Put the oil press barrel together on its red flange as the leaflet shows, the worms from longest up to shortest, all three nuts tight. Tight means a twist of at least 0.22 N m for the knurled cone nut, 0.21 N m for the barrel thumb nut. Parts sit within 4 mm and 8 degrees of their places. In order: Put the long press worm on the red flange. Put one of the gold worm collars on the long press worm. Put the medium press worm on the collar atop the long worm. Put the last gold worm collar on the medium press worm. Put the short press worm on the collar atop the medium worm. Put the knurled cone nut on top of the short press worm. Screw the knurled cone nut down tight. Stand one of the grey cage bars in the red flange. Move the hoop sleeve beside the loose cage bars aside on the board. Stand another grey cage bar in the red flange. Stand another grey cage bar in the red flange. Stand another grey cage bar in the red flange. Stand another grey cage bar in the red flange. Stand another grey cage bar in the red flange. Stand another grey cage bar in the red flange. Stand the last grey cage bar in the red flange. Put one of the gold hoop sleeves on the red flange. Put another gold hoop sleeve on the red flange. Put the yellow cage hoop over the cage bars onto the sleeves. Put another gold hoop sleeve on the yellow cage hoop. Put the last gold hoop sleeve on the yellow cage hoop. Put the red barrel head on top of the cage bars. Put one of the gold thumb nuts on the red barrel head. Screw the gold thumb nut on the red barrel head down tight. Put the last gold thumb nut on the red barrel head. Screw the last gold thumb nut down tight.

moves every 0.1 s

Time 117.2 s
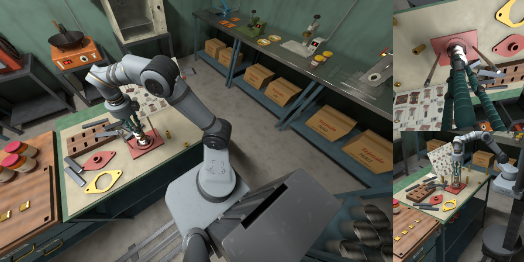C557 R422643346501600499454500411035e477556331

hold
hold
hold
R499500499500500500514
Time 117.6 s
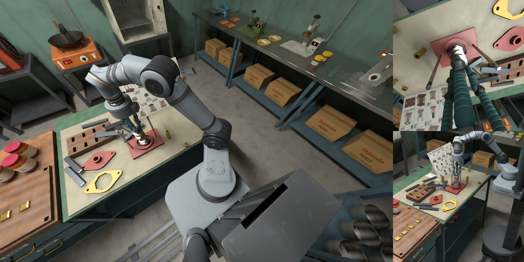C557 R422643346501600499449500414035e477556331

R499500499500500500511
hold
hold
R500500501500499500500
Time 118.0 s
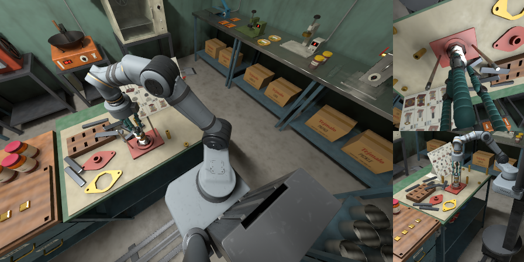C557 R422643345501600499449500414046e477556331

R501500500500497500500
R501500500500490500500
R501500500500479500500
R500500500500467500500
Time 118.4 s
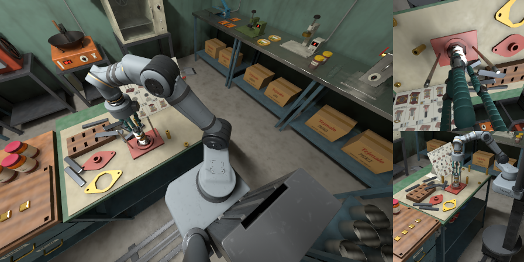C557 R422643345501600499464500407046e477556331

R500500500500456500500
R500500500500450500500
R500500500500448500500
R500500500500448500500
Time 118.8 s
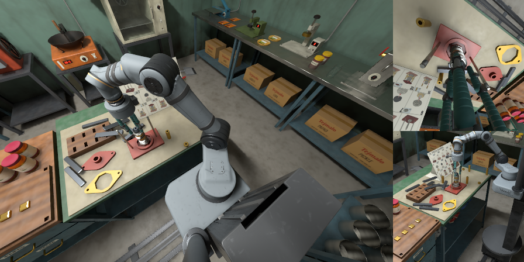C557 R422643345501600499534499406046e477555331

R500500500500448500500
R500500500500448500500e501502500
R500500501500448500500
R500500501500448500500
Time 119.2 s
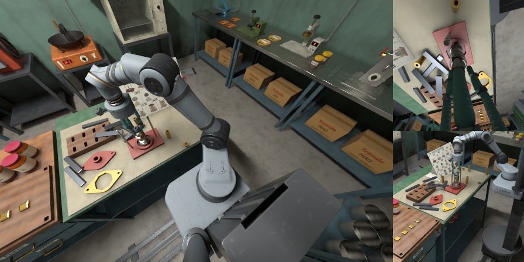C557 R422643345501600499590499457046e477555331

R500500500500448500500
R499500499500448500500
R500500500500448500500
R500500500500448500500
